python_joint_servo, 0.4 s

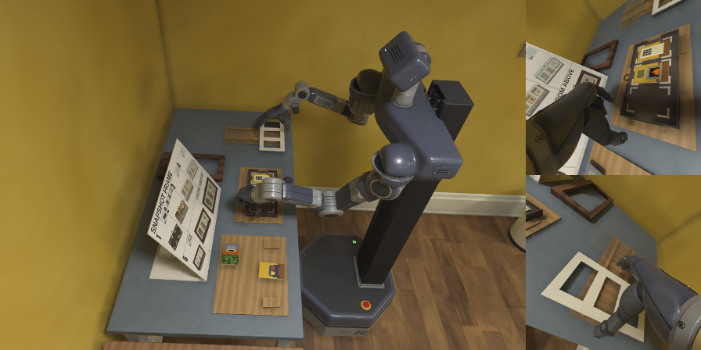R joints 102 45 -83 111 52 -72 0, 412 -379 851, 1 6 -100, 100 0 1, 96, tips 15 -24 116, 21 117 117, 4 118 118, -13 119 114, -28 116 94. L joints -36 35 46 100 7 -103 -59, 497 106 869, 4 2 -100, -62 78 -1, 47, tips 15 -5 125, 15 -89 126, 6 -44 74, -10 -40 66, -21 -40 59. Torso joints 536. Base. Camera 480 993 1951, -2 -70 -72, -100 -2 4
right.servo_j([1.779, 0.790, -1.441, 1.938, 0.911, -1.264, -0.006])
right.gripper.move(0.096)
right.move_thumb(0.015, -0.024, 0.116)
right.move_index(0.021, 0.117, 0.117)
right.move_middle(0.004, 0.118, 0.118)
right.move_ring(-0.013, 0.119, 0.114)
right.move_little(-0.028, 0.116, 0.094)
left.servo_j([-0.625, 0.609, 0.801, 1.739, 0.118, -1.804, -1.023])
left.gripper.move(0.047)
left.move_thumb(0.015, -0.005, 0.125)
left.move_index(0.015, -0.089, 0.126)
left.move_middle(0.006, -0.044, 0.074)
left.move_ring(-0.010, -0.040, 0.066)
left.move_little(-0.021, -0.040, 0.059)
torso.move(0.536)
base.move(0.000, 0.000, 0.000)

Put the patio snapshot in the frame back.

right.move_little(-0.028, 0.116, 0.093)
left.servo_j([-0.513, 0.646, 0.887, 1.726, -0.043, -1.668, -0.833])
left.move_thumb(0.015, -0.005, 0.124)
left.move_index(0.015, -0.090, 0.126)
